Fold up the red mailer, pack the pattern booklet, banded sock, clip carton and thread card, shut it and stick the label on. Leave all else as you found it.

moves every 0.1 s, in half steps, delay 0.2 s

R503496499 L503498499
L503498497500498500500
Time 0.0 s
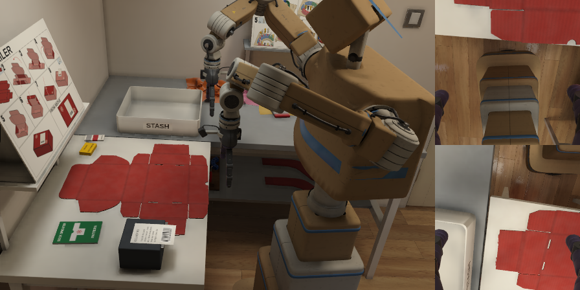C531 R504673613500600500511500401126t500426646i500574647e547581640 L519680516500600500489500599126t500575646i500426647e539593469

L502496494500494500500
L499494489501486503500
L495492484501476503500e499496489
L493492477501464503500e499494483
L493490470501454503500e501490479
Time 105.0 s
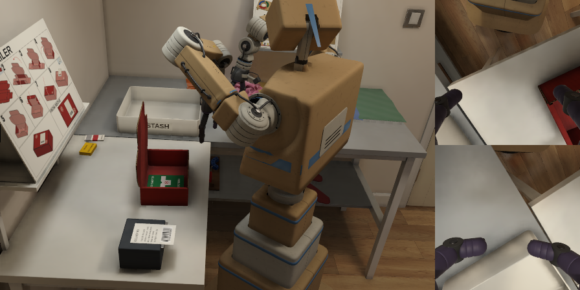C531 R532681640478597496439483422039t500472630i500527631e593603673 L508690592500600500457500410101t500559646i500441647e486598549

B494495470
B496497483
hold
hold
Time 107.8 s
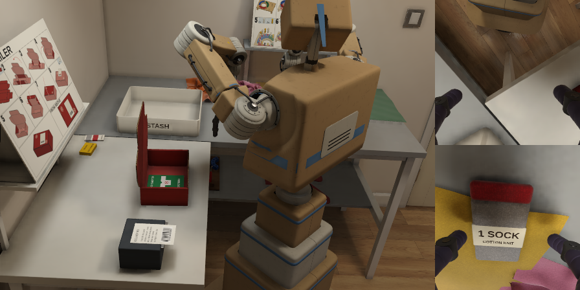C531 R586710700494597524402499480089t500447646i500553647e638622677 L518690600500600500447500415101t500559646i500441647e490598558

R504498501
hold
hold
R491500495501498498500
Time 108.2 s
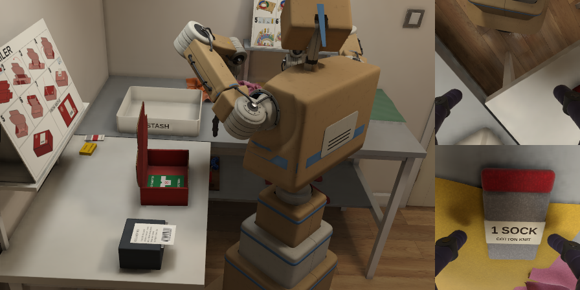C531 R588711703495597525401499483089t500447646i500553647e640623677 L518690600500600500447500415101t500559646i500441647e490598558

R484504491501496498500
R487512494
R494516500
R500520500
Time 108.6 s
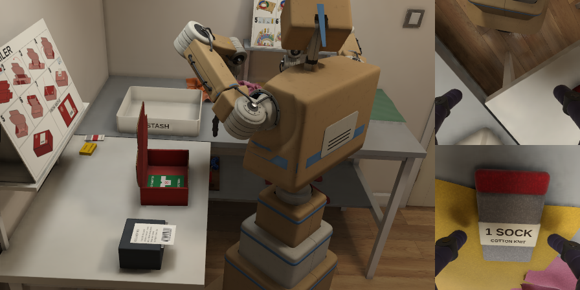C531 R585713702495597526402500482089t500447646i500553647e637623677 L518690600500600500447500415101t500559646i500441647e490598558

R501518498
R501512498
R501506498
R499502496
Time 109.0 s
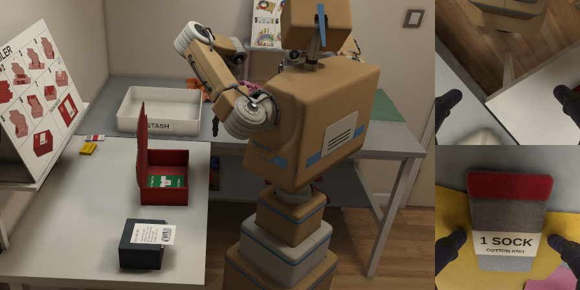C531 R585717703496597525402500482089t500447646i500553647e636625678 L518690600500600500447500415101t500559646i500441647e490598558

R501500496
hold
R501498496500500500500t500507500i500494500
Rt500513495i500488496
